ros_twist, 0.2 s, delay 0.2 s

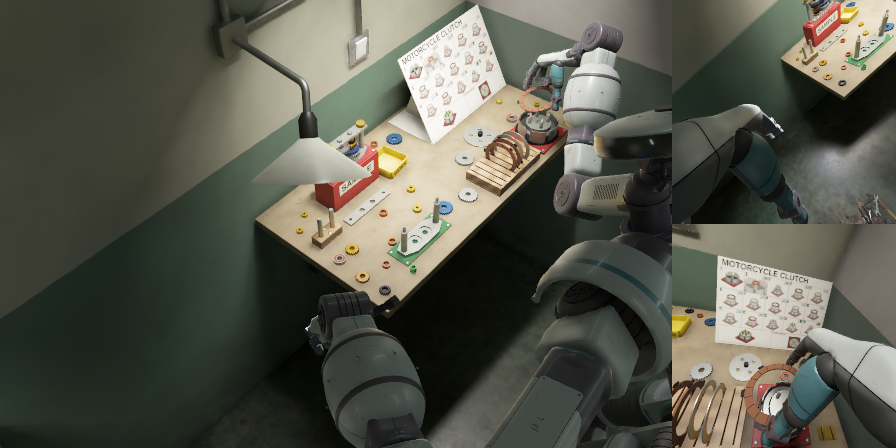R 651 -648 175, 4 29 -96, 94 -32 -6, 77, tips 21 -11 153, 21 120 154, 9 54 85. L 443 450 234, -25 4 -97, -95 17 25, 119, tips 22 14 152, 30 -130 154, 6 -130 154. Base. Camera -99 938 1428, 50 -46 -73, -73 -69 -6

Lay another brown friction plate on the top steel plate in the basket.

right_twist: {linear: {x: 0.003, y: -0.053, z: -0.124}, angular: {x: 0.32, y: -0.07, z: -0.07}}
right_gripper: {position: 0.063}
right_thumb: {thumb_x: 0.000, thumb_y: 0.000, thumb_z: 0.000}
right_index: {index_x: 0.000, index_y: 0.000, index_z: 0.000}
right_middle: {middle_x: 0.000, middle_y: 0.000, middle_z: 0.000}
left_twist: {linear: {x: 0.000, y: 0.000, z: 0.000}, angular: {x: 0.00, y: 0.00, z: 0.00}}
left_gripper: {position: 0.119}
left_thumb: {thumb_x: 0.000, thumb_y: 0.000, thumb_z: 0.000}
left_index: {index_x: 0.000, index_y: 0.000, index_z: 0.000}
left_middle: {middle_x: 0.000, middle_y: 0.000, middle_z: 0.000}
cmd_vel: {linear: {x: 0.000, y: 0.000}, angular: {z: 0.00}}
